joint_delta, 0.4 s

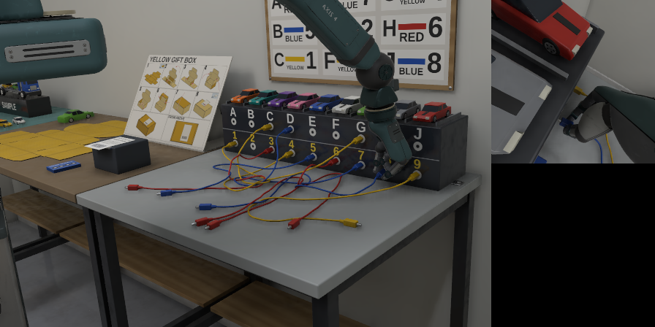R joints 5 87 48 36 76, 720 -20 35, 3 58 -81, 21 -80 -57, 0, tips 13 38 124, 16 59 127, 6 45 63. Torso joints 809. Base. Camera -29 -909 407, 41 87 -28, 89 -44 -7

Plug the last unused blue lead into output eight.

R502491521489502500t504509498i501490497m500500501 B500500500
